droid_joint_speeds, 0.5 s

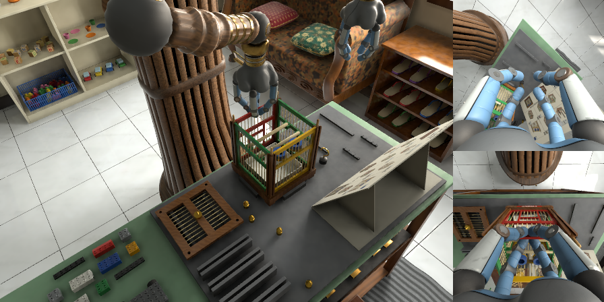R joints 18 90 -122 130 67 -66 72, 391 -1 249, 1 -1 -100, 71 70 0, 8, tips 0 -14 178, 12 -2 178, -1 14 178, -13 2 179. L joints 84 72 -99 135 70 -97 -44, 459 363 341, 0 0 -100, 9 100 0, 36, tips 0 28 179, 28 0 179, 0 -28 179, -28 1 178. Torso joints 541. Base. Camera 1054 -528 973, -58 35 -73, 58 81 -7

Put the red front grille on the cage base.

[0.00, -0.01, -0.01, -0.01, -0.01, 0.00, 0.00, 0.93, 0.006, -0.028, 0.014, 0.032, -0.022, 0.018, -0.015, 0.036, 0.018, -0.041, 0.021, 0.024, 0.00, 0.00, 0.00, 0.00, 0.00, 0.00, 0.00, 0.82, 0.000, 0.000, 0.000, 0.000, 0.000, 0.000, 0.000, 0.000, 0.000, 0.000, 0.000, 0.000, 0.000, 0.000, 0.000, 0.000]
